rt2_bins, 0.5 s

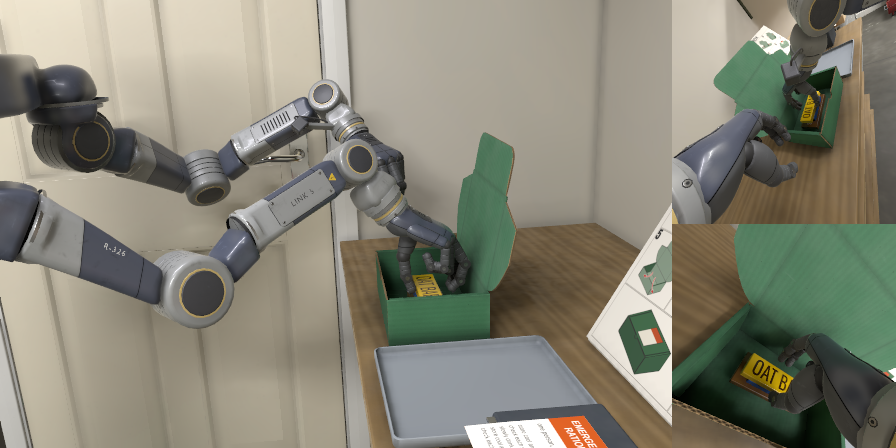R 650 88 872, 4 0 -100, 100 -4 4, 48, tips 15 15 125, 24 78 126, 7 79 126, -10 40 66, -21 39 60. L 593 265 962, 11 -14 -98, -60 78 -18, 34, tips 15 -22 124, 24 -72 125, 7 -71 125, -10 -40 67, -21 -39 59. Base. Camera 472 -860 1247, 3 96 -27, 100 -5 -6

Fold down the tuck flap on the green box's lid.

0 127 128 168 128 128 128 127 128 128 128 128 128 128 128 128 128 128 128 128 128 128 128 128 128 128 128 128 128 165 128 128 128 128 128 128 128 128 128 128 128 128 128 128 128 128 128 128
